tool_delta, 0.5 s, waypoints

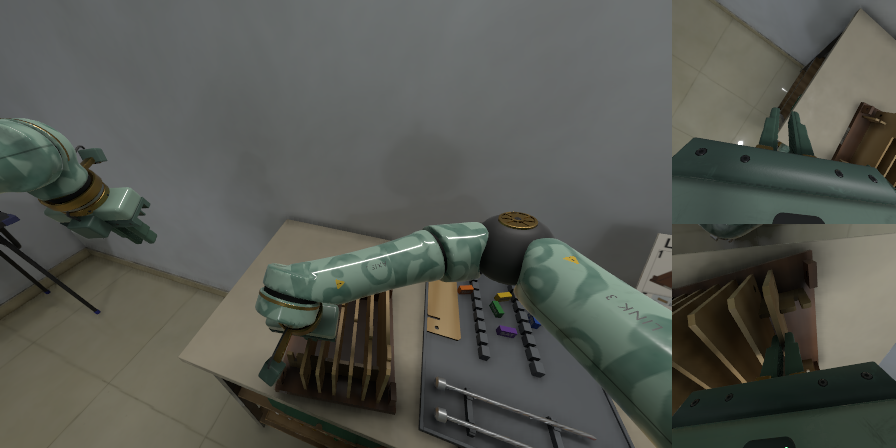R -49 460 222, 4 98 21, -99 1 16, 5. L -377 307 338, 0 94 34, 100 -2 5, 14. Base. Head 0 39. Camera 1340, 0 63 78, 100 0 0

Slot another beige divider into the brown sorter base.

R500500502500500500495 L500500500 B500500500
